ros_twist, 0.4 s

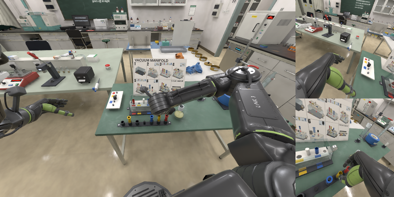R 423 -213 113, 23 11 -97, 41 -91 0, 16, tips 15 25 124, 15 68 126, 6 44 74, -10 40 66, -21 39 60. L 530 232 199, 31 -64 -71, -90 -44 0, 96, tips 15 12 123, 21 -106 124, 4 -106 125, -13 -107 122, -28 -104 102. Base. Head -19 42. Camera 102 -28 549, 70 -24 -67, -32 -95 0

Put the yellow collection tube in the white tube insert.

right_twist: {linear: {x: -0.002, y: 0.001, z: -0.053}, angular: {x: 0.00, y: 0.00, z: 0.00}}
right_gripper: {position: 0.016}
right_thumb: {thumb_x: 0.000, thumb_y: 0.000, thumb_z: 0.000}
right_index: {index_x: 0.000, index_y: 0.000, index_z: 0.000}
right_middle: {middle_x: 0.000, middle_y: 0.000, middle_z: 0.000}
right_ring: {ring_x: 0.000, ring_y: 0.000, ring_z: 0.000}
right_little: {little_x: 0.000, little_y: 0.000, little_z: 0.000}
left_twist: {linear: {x: 0.000, y: 0.000, z: 0.000}, angular: {x: 0.00, y: 0.00, z: 0.00}}
left_gripper: {position: 0.096}
left_thumb: {thumb_x: 0.000, thumb_y: 0.000, thumb_z: 0.000}
left_index: {index_x: 0.000, index_y: 0.000, index_z: 0.000}
left_middle: {middle_x: 0.000, middle_y: 0.000, middle_z: 0.000}
left_ring: {ring_x: 0.000, ring_y: 0.000, ring_z: 0.000}
left_little: {little_x: 0.000, little_y: 0.000, little_z: 0.000}
cmd_vel: {linear: {x: 0.000, y: 0.000}, angular: {z: 0.000}}
head: {pan: 0.00, tilt: 0.00}
